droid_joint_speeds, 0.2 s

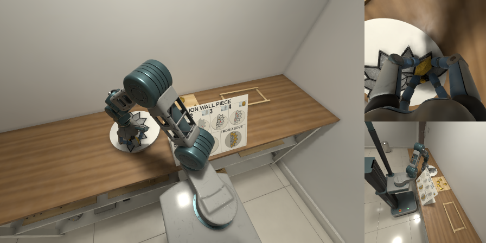R joints -9 -35 26 115 1 39 -63, 484 272 46, 2 -1 -100, -28 96 -1, 40, tips 0 -32 157, 32 0 157, 0 27 156, -33 0 157. Torso joints 576. Base. Camera 11 140 741, 59 -19 -79, -30 -95 0

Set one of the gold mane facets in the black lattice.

[0.00, 0.00, 0.00, 0.00, 0.00, -0.01, 0.00, 0.72, 0.000, -0.007, 0.000, 0.005, 0.000, 0.000, 0.000, 0.005, 0.000, -0.006, 0.000, 0.000, 0.000, 0.000, 0.000, 0.00]
